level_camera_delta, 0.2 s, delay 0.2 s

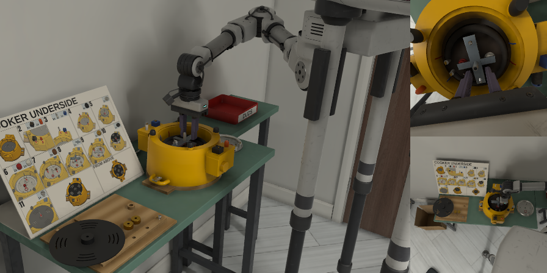R -29 563 1283, 0 100 0, -83 0 56, 31. Base. Camera 1447, 2 41 91, 100 -4 0

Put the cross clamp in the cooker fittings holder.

R500508500500500500469 B500500500
